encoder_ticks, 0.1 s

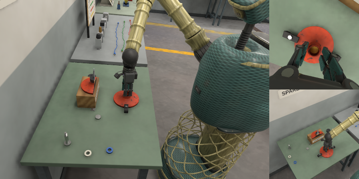R joints 139 27 37 124 -61 -50 66, 593 -109 71, 1 0 -100, 0 -100 0, 46. Torso joints 530. Base. Camera 788 780 790, -21 -76 -61, -98 19 9
3629,2359,2468,3458,1353,1474,2794,46,530,0,0,2048

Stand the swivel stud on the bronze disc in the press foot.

3629,2359,2469,3458,1354,1473,2794,46,530,0,0,2048
